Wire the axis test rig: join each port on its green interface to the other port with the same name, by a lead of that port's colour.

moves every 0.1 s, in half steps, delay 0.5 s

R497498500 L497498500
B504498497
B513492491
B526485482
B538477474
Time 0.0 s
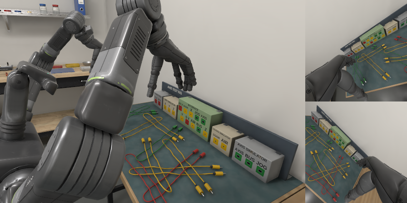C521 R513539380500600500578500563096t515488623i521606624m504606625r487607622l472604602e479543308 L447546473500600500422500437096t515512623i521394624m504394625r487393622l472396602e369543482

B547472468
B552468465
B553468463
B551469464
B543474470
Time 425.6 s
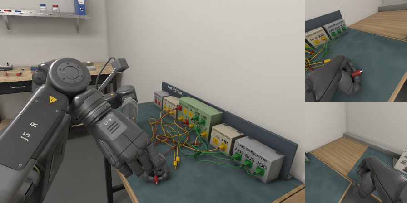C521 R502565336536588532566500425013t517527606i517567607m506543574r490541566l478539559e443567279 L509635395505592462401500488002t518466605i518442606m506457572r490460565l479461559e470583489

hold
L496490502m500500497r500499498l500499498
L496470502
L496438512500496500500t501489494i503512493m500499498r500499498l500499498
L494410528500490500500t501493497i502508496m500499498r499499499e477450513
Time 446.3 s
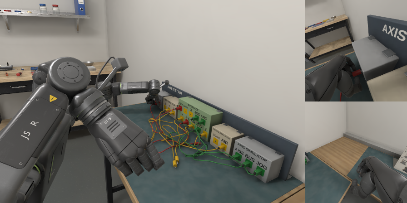C521 R502565336536588532566500425013t517527606i517567607m506543574r490541566l478539559e443567279 L510628570531593519550501414011t517471607i518435608m507456574r490460566l479461560e429590532

Lt502483489i503516488m500500497l501500497
Lt502481489i504517488m500500497r500500497
Lt502480489i504519488m500500497r500500497l501499497
Lt502481490m500500497r500500497
Lm500500497r500500497l500500498
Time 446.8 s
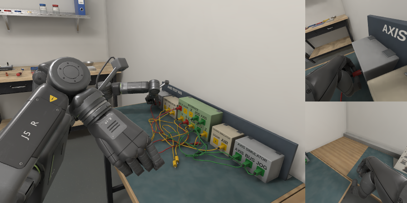C521 R502565336536588532566500425013t517527606i517567607m506543574r490541566l478539559e443567279 L510628570531593519550501414004t517468607i518441609m507456574r490460566l479461560e429590532

Lm500500497r500500497l500500498
hold
L500496500t503479487i505522485m500500497r500499497l500499498
L504494501500496500500t503478486i505522484m500500497l500499498
L507494500
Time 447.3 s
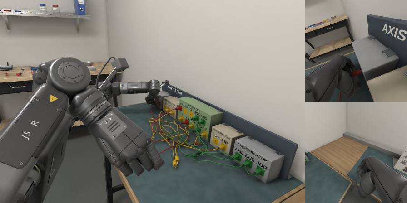C521 R502565336536588532566500425013t517527606i517567607m506543574r490541566l478539559e443567279 L510628570531593519550501414001t518465605i518442607m507456569r490460561l479460555e429590532

L512494501m500499498r499499499l500499499
L513496503
L516496502
L518498503t505479488i505523484r500498499l500500499
L520498503
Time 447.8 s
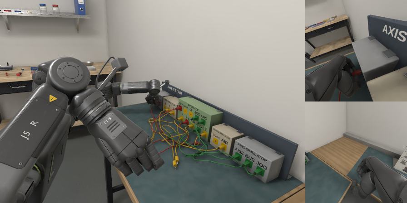C521 R502565336536588532566500425013t517527606i517567607m506543574r490541566l478539559e443567279 L510627570531593519552501414000t517465605i518442607m507456564r490459557l478459552e430590531

L520498503t506478486i505524483
hold
hold
hold
L517498501
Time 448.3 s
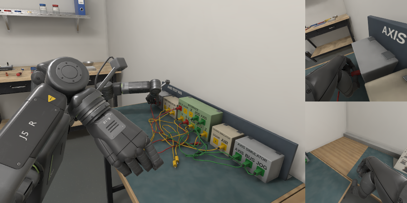C521 R501565336536588532566500425013t517527606i517567607m506543574r490541566l478539559e443567279 L511627571530593520553501415000t514464604i518442608m507455563r490457556l478458551e432589530

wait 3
L507498498
L498496496
L502496497
L511496499e512494494
L520496500e521492489
L524496501e523492487
